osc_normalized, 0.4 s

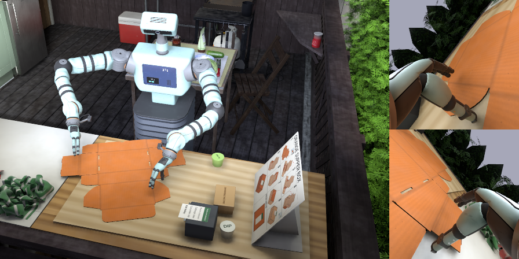R 624 -258 51, 28 12 -95, 88 36 30, 81, tips 13 -11 103, 18 89 104, 3 90 105. L 737 162 37, 30 -8 -95, -92 26 -31, 81, tips 13 10 103, 18 -89 104, 3 -90 105. Base. Camera 2070 556 1263, -81 -15 -56, -20 98 4

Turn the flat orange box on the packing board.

[0.010, -0.012, -0.113, 0.003, -0.005, -0.003, -1.00, 0.000, 0.000, 0.000, 0.000, 0.000, 0.000, 0.000, 0.000, 0.000, -0.003, -0.004, -0.014, 0.000, 0.000, 0.000, -1.00, 0.000, 0.000, 0.000, 0.000, 0.000, 0.000, 0.000, 0.000, 0.000, 0.000, 0.000, 0.000]
